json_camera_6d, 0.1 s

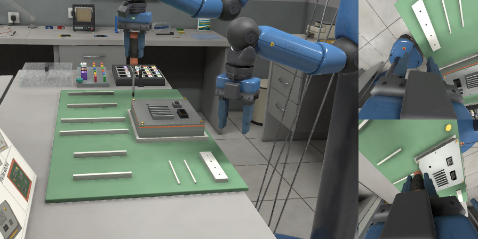R -137 -203 1353, -6 94 34, 99 9 -8, 30. L 135 14 1090, -5 94 34, -88 -20 44, 50. Base. Camera 1342, 5 -94 -34
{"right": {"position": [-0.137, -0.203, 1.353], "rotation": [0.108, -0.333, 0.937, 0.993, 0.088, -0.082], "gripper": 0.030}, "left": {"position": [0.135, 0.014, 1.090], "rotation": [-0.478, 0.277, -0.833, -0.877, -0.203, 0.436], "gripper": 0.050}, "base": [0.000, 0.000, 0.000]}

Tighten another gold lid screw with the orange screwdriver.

{"right": {"position": [-0.136, -0.210, 1.351], "rotation": [0.107, -0.334, 0.937, 0.993, 0.086, -0.083], "gripper": 0.000}, "left": {"position": [0.135, 0.014, 1.090], "rotation": [-0.478, 0.277, -0.833, -0.877, -0.203, 0.436], "gripper": 0.050}, "base": [0.000, 0.000, 0.000]}
